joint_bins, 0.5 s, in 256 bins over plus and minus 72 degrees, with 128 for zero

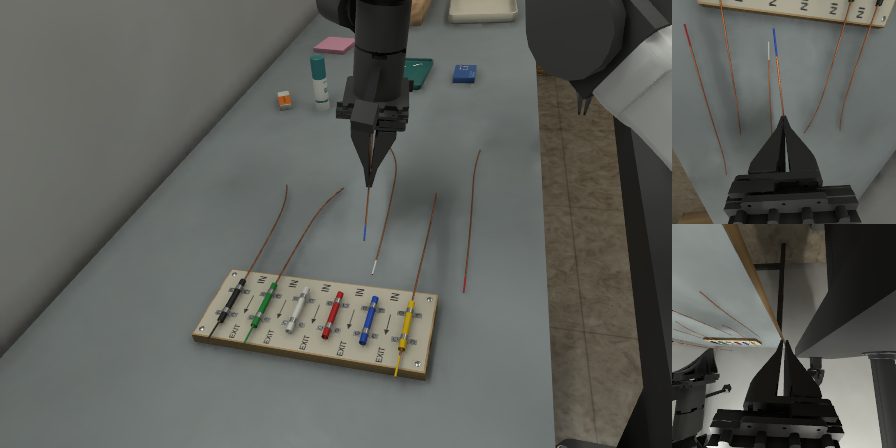R joints 6 -23 151 41 43 -74, 224 -185 880, 4 74 -67, -100 8 3, 4. L joints 39 58 43 74 95 -37, 459 26 873, 13 1 -99, 96 24 13, 1. Camera 290 520 1214, 32 -72 -61, -94 -33 -10

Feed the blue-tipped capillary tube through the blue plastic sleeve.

128 128 128 128 128 128 12 130 114 164 112 126 113 0
